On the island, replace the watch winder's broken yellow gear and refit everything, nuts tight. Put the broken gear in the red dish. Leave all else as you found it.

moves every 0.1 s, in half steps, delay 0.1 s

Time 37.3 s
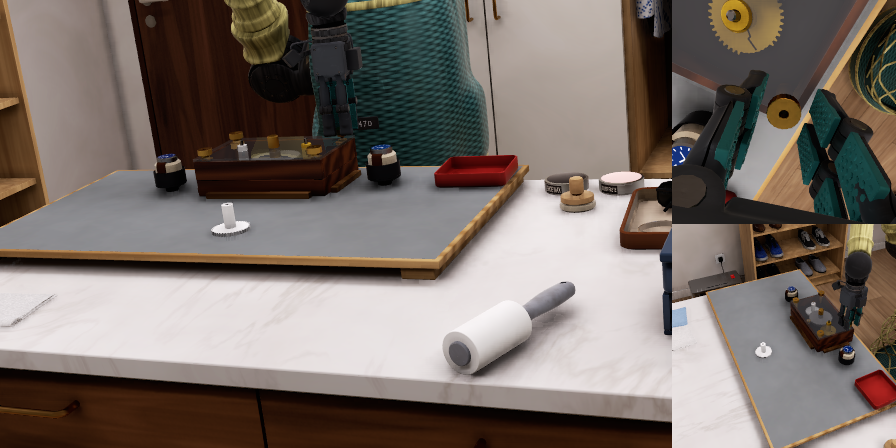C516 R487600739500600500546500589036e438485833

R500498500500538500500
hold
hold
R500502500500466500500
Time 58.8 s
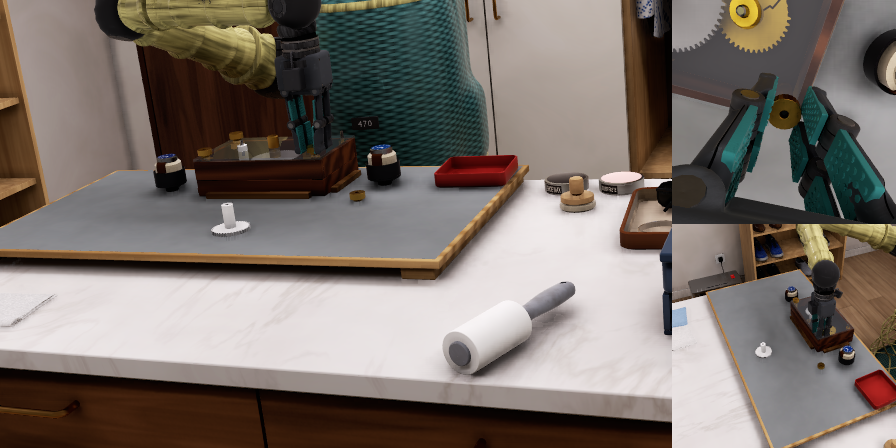C516 R475600713500600499597500475023e389546797

R502504501502398501500
R502504501502398501500e495530489
R502504501502400501500
R502504501502430501500e497520493
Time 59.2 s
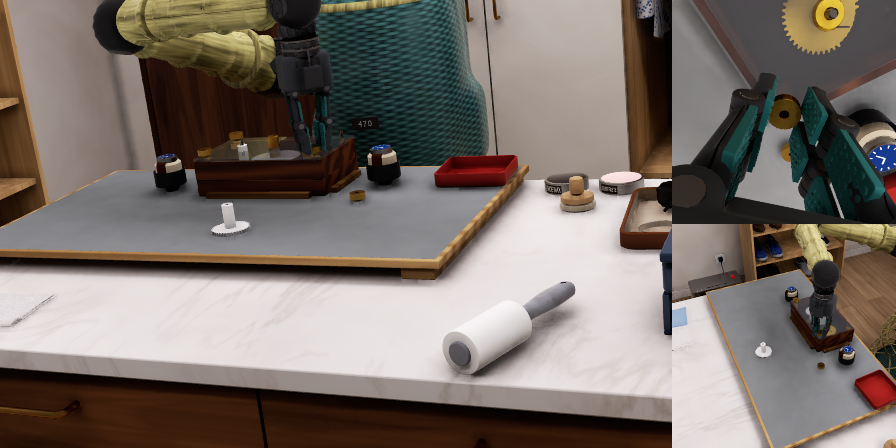C516 R475600713500600500587500550023e388552795

R502504501500470500500
hold
hold
R502504501502502501513
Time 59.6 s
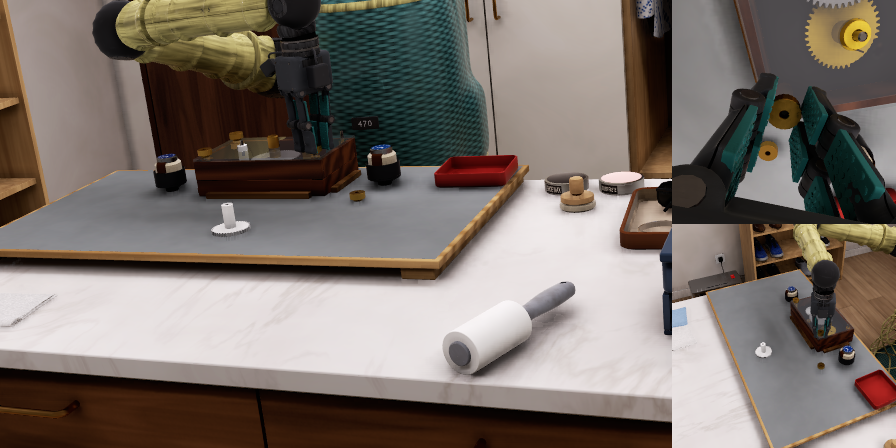C516 R475600713500600499579500561023e387554795

hold
hold
hold
R502498501500512500500
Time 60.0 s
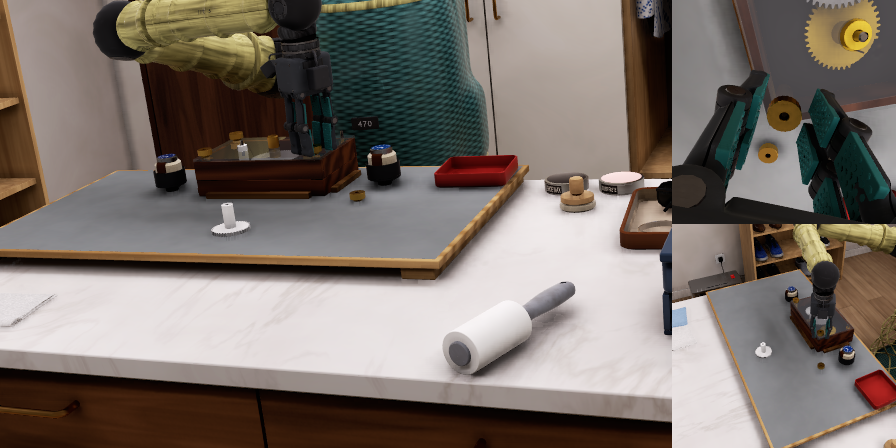C516 R475600713500600500580500560036e387554794

R502500501500552500500e501488506
R500500500498586499500
R500500500500598500500e506472509
R500498500500600500500e507474507
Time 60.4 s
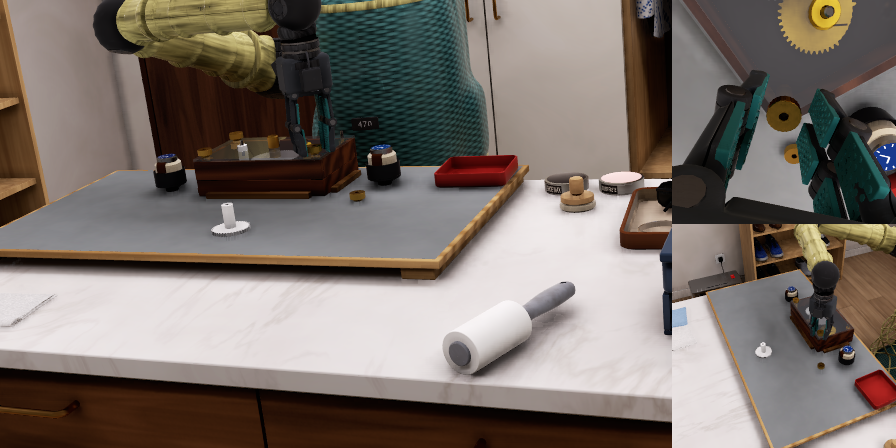C516 R475600713500600500599500510036e388549796

R502500501500602500500e506474509
R502500501500602500500
R502498501498602499500e510468509
R500498500498606499500e508472510
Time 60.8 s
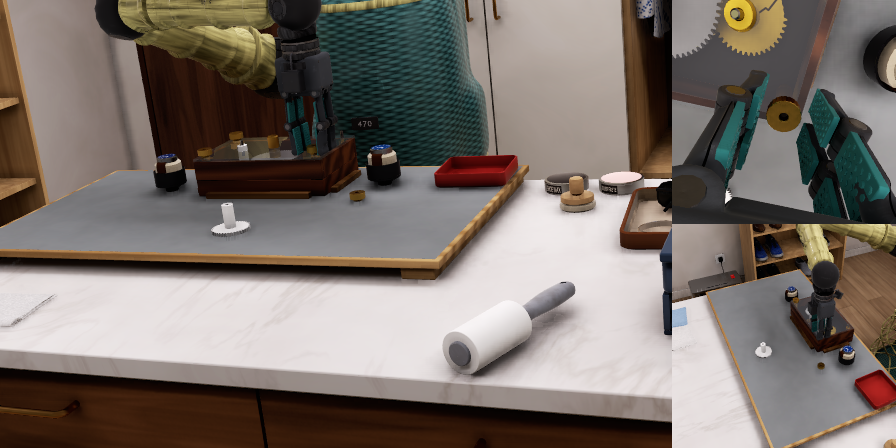C516 R475600713500600500578500437036e390543798

R500500500500606500500
R500500500500606500500e515468510
R502498501500606500500
R500498500500606500500e515466513
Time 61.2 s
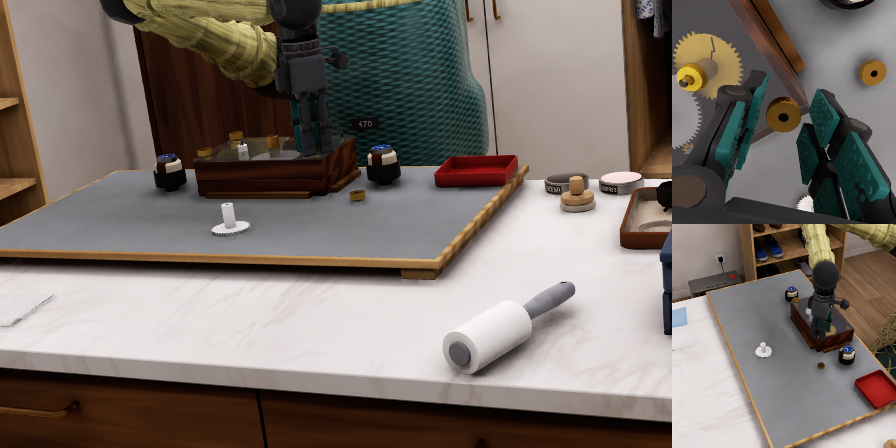C516 R475601713500600500507500400036e393535801

R500498500500606500500
R500498500498604499500e520462513
R500498500500604500500
R500498500500606500500e524462514
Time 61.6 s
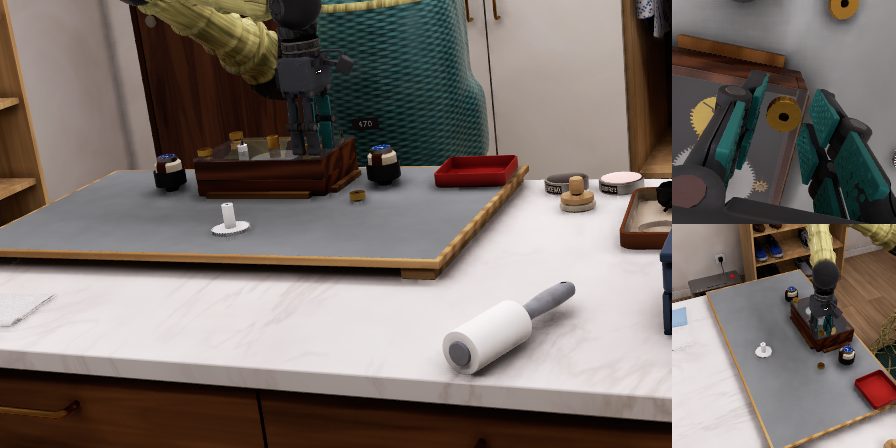C516 R475600713500600500433500426036e398527804

R501500498500606500500
R500500500500610500500e530460516
R500498500498610499500
R502498501498610499500e538456519
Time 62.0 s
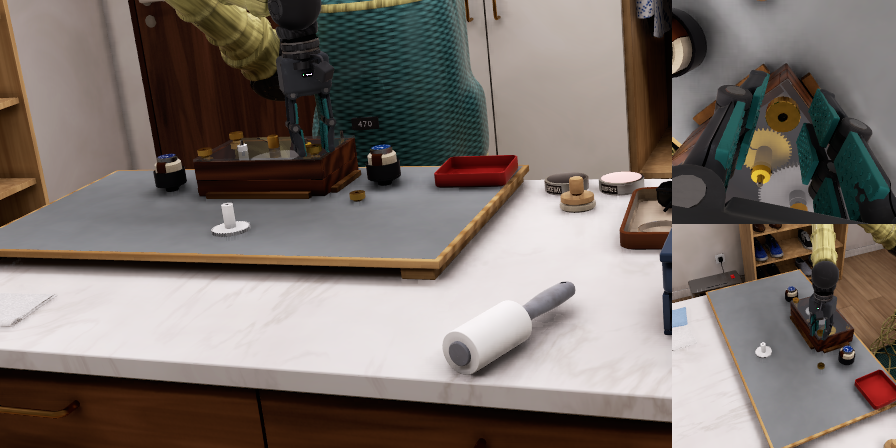C516 R475601713500600500400500499036e405518807

R502498501500612500500
R500498500500612500500e547458517
R500498500500610500500
R499498502500610500500e554460517
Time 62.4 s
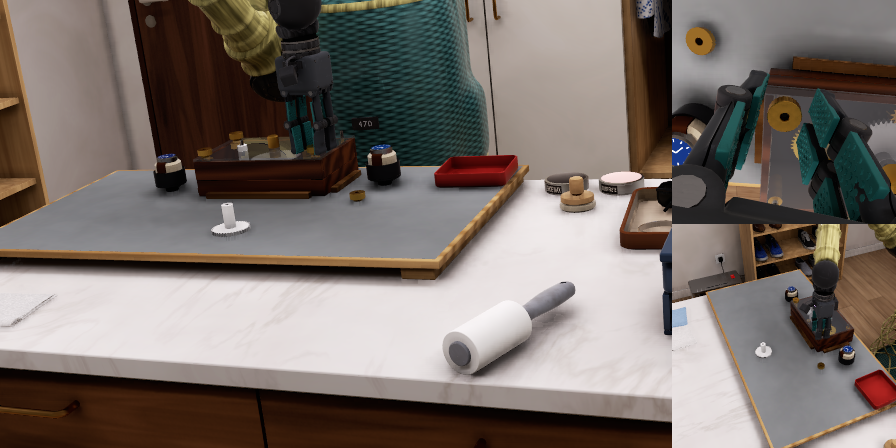C516 R475601713500600500434500575036e415508811

R502498501500610500500
R502498501498612499500e564462519
R500498500498612499500
R500498500500610500500e571468516
